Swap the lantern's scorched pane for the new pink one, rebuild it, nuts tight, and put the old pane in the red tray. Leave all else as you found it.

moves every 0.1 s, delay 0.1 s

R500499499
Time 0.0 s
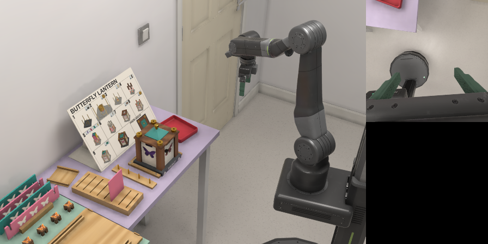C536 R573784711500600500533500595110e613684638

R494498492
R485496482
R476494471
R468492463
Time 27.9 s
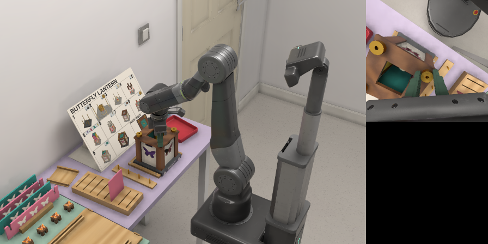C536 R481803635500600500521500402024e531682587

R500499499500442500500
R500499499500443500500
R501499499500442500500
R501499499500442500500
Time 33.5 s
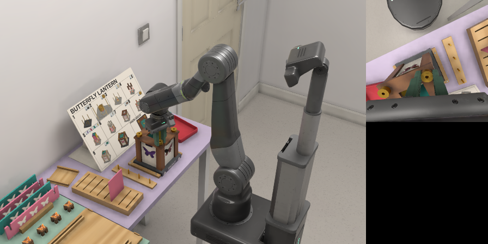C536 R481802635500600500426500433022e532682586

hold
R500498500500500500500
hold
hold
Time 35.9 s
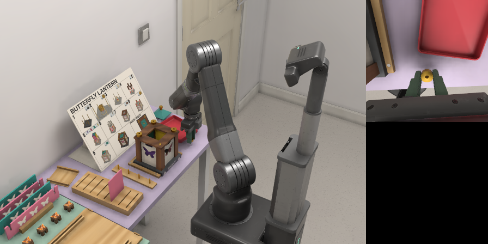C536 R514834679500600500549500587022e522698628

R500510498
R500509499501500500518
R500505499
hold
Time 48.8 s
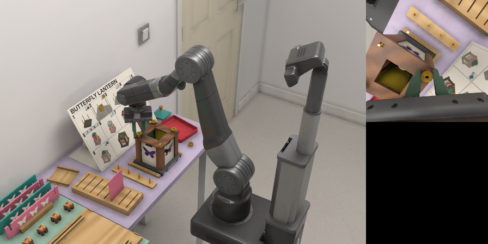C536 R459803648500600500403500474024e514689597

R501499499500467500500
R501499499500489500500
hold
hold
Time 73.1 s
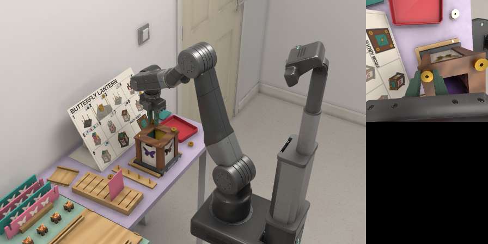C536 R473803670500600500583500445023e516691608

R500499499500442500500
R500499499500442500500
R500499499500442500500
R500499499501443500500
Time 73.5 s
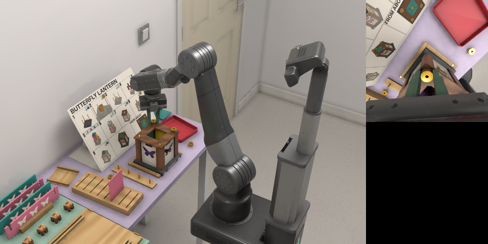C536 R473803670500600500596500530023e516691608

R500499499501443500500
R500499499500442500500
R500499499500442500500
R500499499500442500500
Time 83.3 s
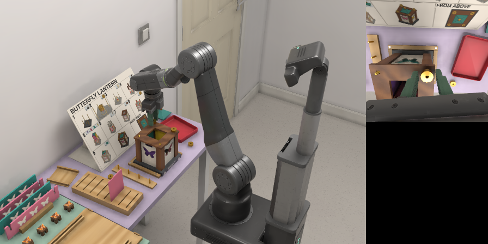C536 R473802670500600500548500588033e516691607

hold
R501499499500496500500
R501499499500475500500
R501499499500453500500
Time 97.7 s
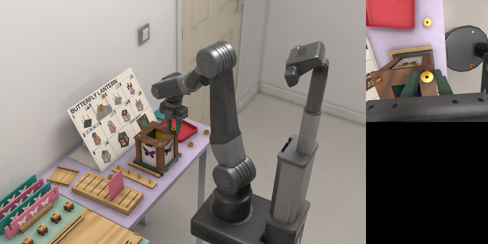C536 R495803657500600500576500435034e531684596

R500500500500558500500
R500499499500558501500
R500499499500558500500
R500500499500554500466
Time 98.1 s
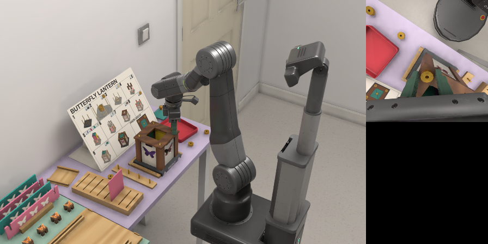C536 R495803657500600500498500400034e531684596

R500500500500533500500
R501500499500511500500
hold
hold
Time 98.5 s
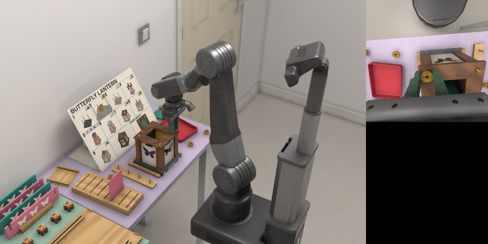C536 R495803657500600500448500414023e531684596

hold
R501499499500475500500
R501499499500451500500
R501499499501443500500
R501499499501442500500
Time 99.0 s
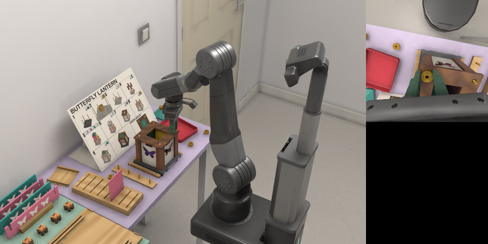C536 R495803657500600500483500402023e531684596

R501499499500442500500
R500499499500442500500
R500499499500442500500
R500499500500442500500
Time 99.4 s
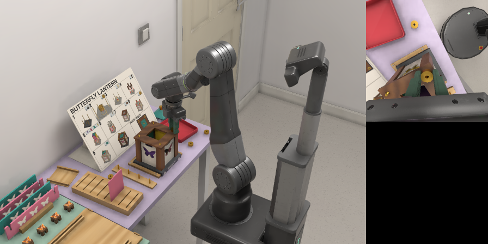C536 R495803657500600500565500424023e531684596

R500499500501442500500
R500499500501442500500
R500499500501442500500
R500499500500443500500
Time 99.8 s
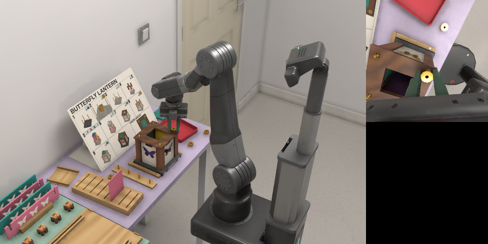C536 R495803657500600500600500503023e531684596

R500499500500443499500
R500499500501442500500
R500499499501442500500
R500499499501442500500
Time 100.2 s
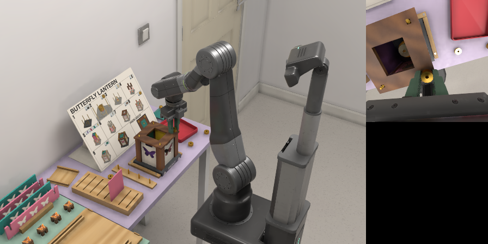C536 R495803657500600500561500579023e531684596

R500499499500442500500
R500499499501442500500
R500499499501442500500
R500499499501442500500
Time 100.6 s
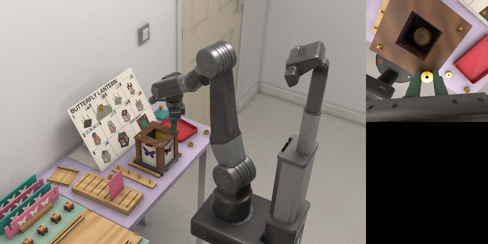C536 R495803657500600500478500597022e531684596

R500499499501442500500
R500499499501442500500
R500499499500442500500
R500499499500442500500
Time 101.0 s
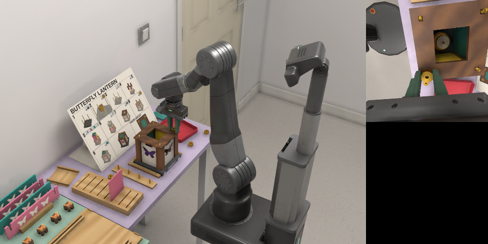C536 R495803657500600500410500544022e531684596

R500499499500442500500
R500499499501447500512
R500499499501467500500
R500499499500488500500
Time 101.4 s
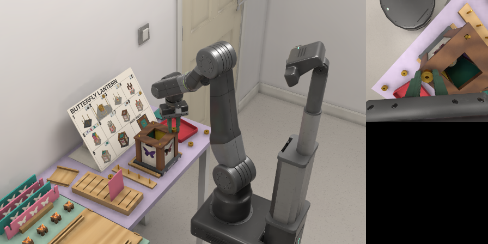C536 R495803657500600500405500469022e531684596

hold
R500500500500505500500
R501500500500525500500
R501500499500546500500
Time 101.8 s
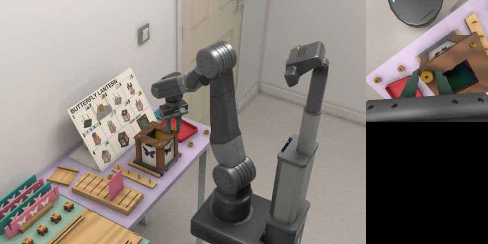C536 R495803657500600500411500454034e531684596

R501499499500556500500
R500499499500558500500
R500500500500558500500
R500500500500558500500
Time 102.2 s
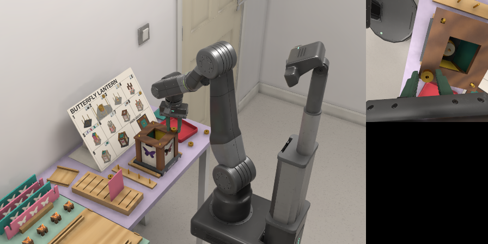C536 R495803657500600500405500530034e531684596

R500499499500558500500
R500499499500558500500
R501500499500558501500
R501500499500558501500
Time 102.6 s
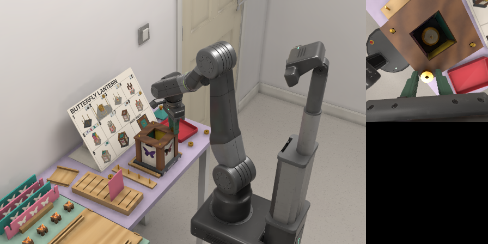C536 R495802657500600500463500593034e531684596

R500499499499558500500
R500499500499557500500
R500500500500557500500
R501500499500558500500
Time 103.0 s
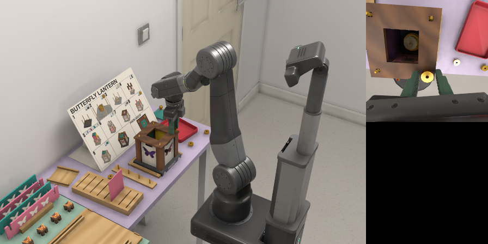C536 R495802657500600500548500587034e531684596

R500500499500558500500
R500500499500558500500
R500499499500558500500
R501499499500558501500
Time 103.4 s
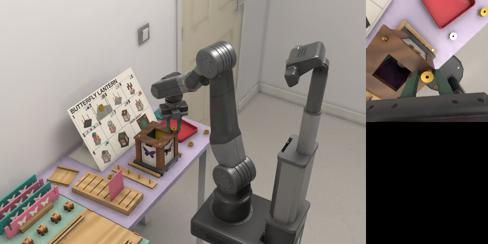C536 R495803657500600500598500518034e531684596

R501500500500557501500
R500500500500557500500
R500499499500558500500
R500499499500558501500
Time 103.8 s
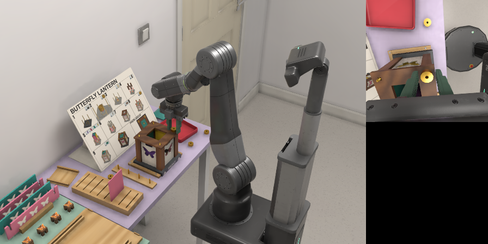C536 R495803657500600500576500435034e531684596

R501500499500558501500
R500500499500558500500
R500499499500558500500
R500499500500554500466
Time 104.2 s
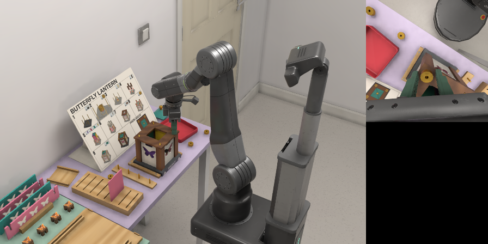C536 R495803657500600500498500400034e531684596

R501500500500533500500
R500500499500511500500
hold
hold
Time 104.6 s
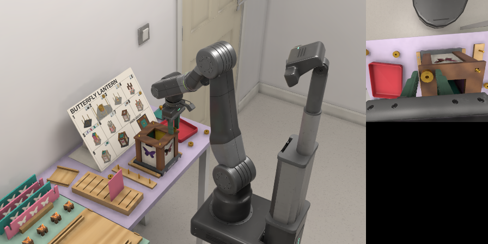C536 R495803657500600500448500414033e531684596

hold
hold
hold
R500499499500475500500
R500499499500451500500
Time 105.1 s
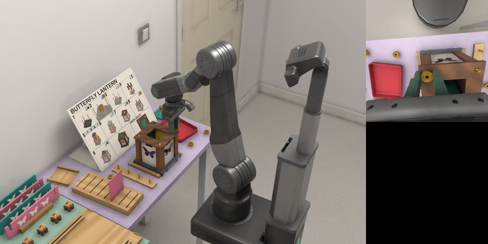C536 R495803657500600500448500414023e531684596

R500499499500443500500
R500499499500442500500
R500499500500442500500
R500499500500443500500
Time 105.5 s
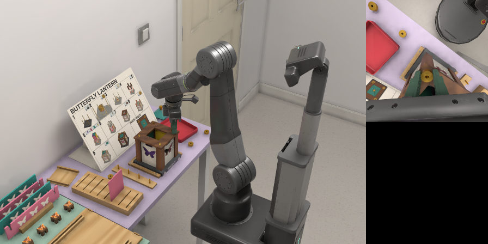C536 R495803657500600500527500404023e531684596

R500499500500442500500
R500499500500442500500
R500499500501442500500
R500499500501442500500
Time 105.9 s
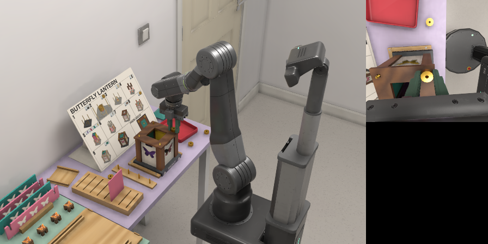C536 R495803657500600500591500459023e531684596

R500499500500442500500
R500499500500442500500
R500499500501442500500
R500499500501442500500
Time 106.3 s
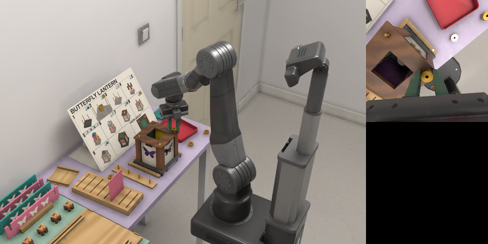C536 R495803657500600500589500545023e531684596

R500499500500443500500
R500499500500443500500
R500499500501442500500
R500499500501442500500
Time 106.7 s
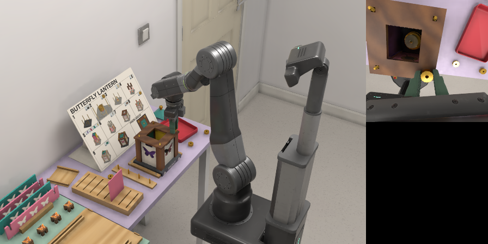C536 R495802657500600500522500598023e531684596

R500499499501442500500
R500499499501442500500
R500499499500442500500
R500499499500442500500
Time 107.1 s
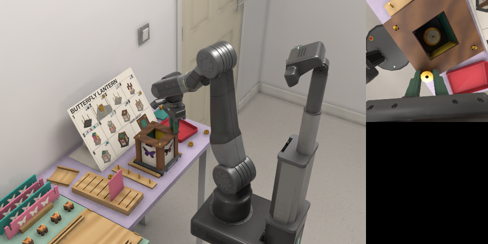C536 R495802657500600500438500578023e531684596

R500499499501442500500
R500499499501442500500
R500499499500442500500
R500499499500446500511
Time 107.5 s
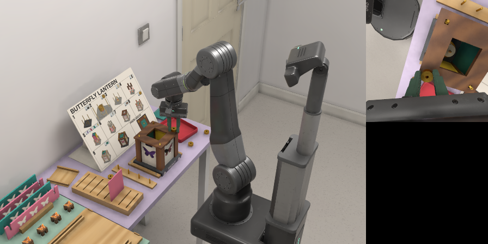C536 R495802657500600500400500501023e531684596

R500499499500467500500
R500499499500489500500
hold
R500499499500504500500
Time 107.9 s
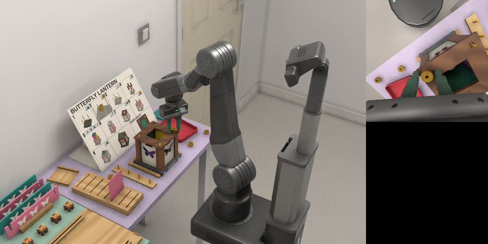C536 R495802657500600500412500452034e531684596

R501500500500525500500
R501500500500547500500
R500500499500556500500
R500499499500558500500
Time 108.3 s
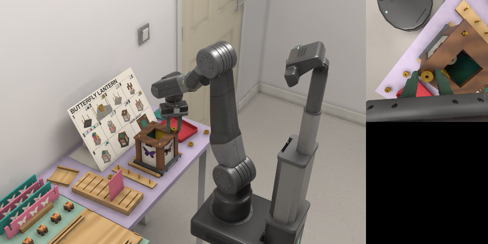C536 R495802657500600500401500487034e531684596

R501499499500558500500
R501500499500558501500
R500500499500558501500
R500499500500558500500
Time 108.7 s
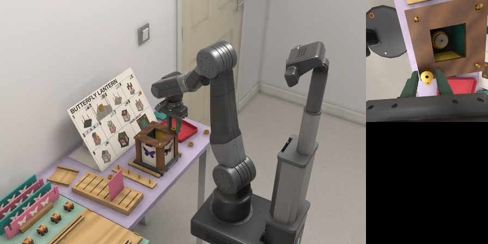C536 R495802657500600500427500568034e531684596

R500499500500558500500
R500500499500558500500
R500500499499558500500
R500500499499554500466
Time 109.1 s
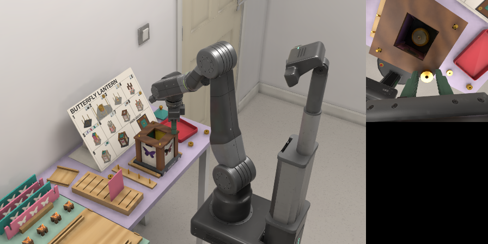C536 R495802657500600501507499600034e531684596

R501500500500534500500
R501499499
hold
R500500499500500500500
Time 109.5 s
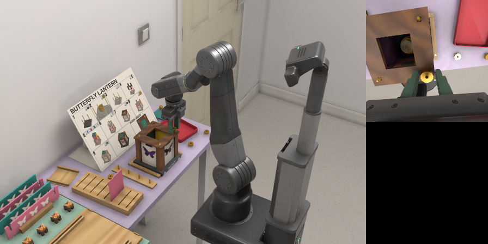C536 R495802657500600500556500583025e531684596

hold
R500500499500496500500
R500499499500475500500
R500499499500453500500
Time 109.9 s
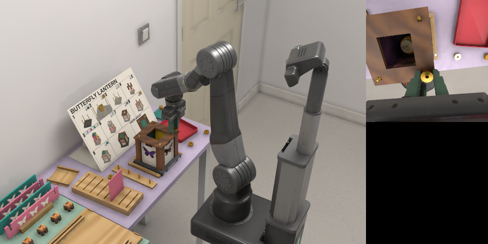C536 R495802657500600500554500584024e531684596

R500499499500444500500
R500499499500442500500
R500499500500442500500
R500499500500442500500
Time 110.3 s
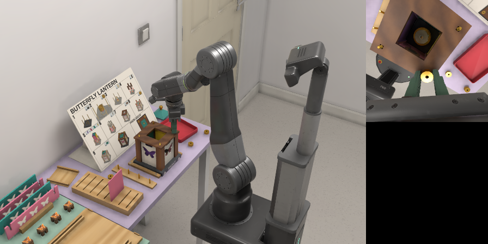C536 R495802657500600500478500598024e531684596

R500499500501442500500
R500499500501442500500
R500499500500442500500
R500499499500442500500
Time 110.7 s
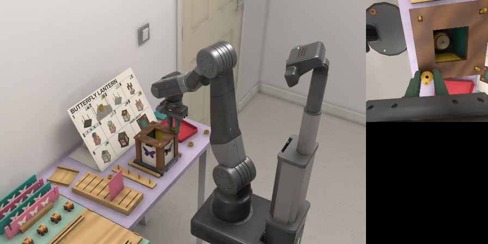C536 R495802657500600500411500545024e531684596

R500500499501442500500
R500499500501446500500
R500497500500466500500
R500495499
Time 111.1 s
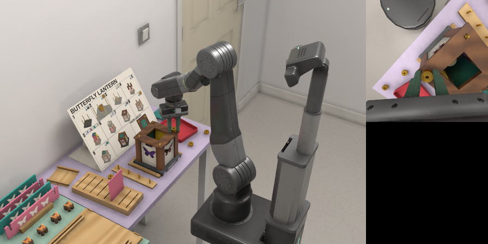C536 R495802657500600500408500461024e531684596

hold
hold
hold
R501496500
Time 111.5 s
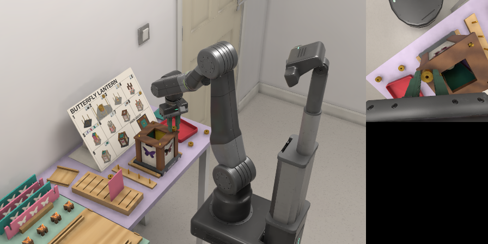C536 R495801657500600500412500452024e532684595

R502490501500503500500
R507483508500519500500
R515480516500538500500
R523492524500548500500
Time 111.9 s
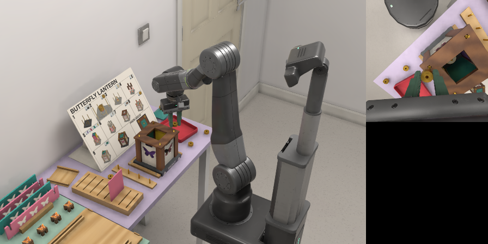C536 R497796659500600500404500471024e533683594

R527507530500552500500
R527518532500553500500
R526523530500553500500
R525528527500553499500
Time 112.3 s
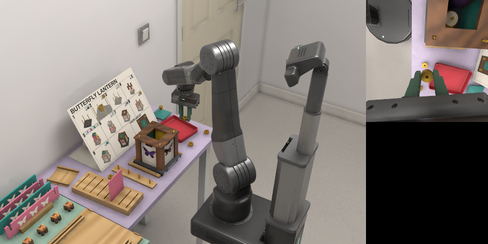C536 R508800673499600499412500548024e533685601

R523531526500553499500
R521534524501553500500
R519536521501553500500
R516539517500553500500
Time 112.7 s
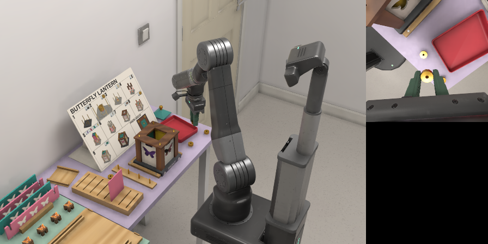C536 R518814684499600500475500597024e531690617

R513541514500552500500
R509539509500543499500
R505535504501532499500
R502525501501517500500
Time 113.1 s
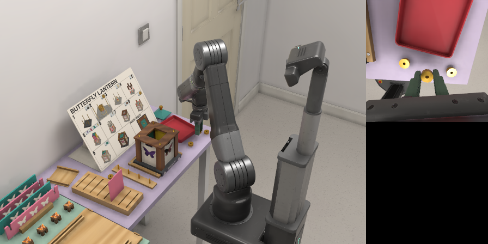C536 R523832690500600499544501590024e528699632

R501515499
R501510499500501500500
R500509499500500500516
R500505499
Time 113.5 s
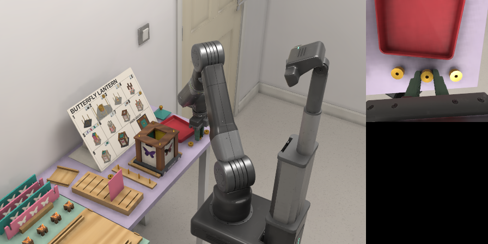C536 R523839690500600500553500585024e526704638

R500501498
hold
R500500499
hold
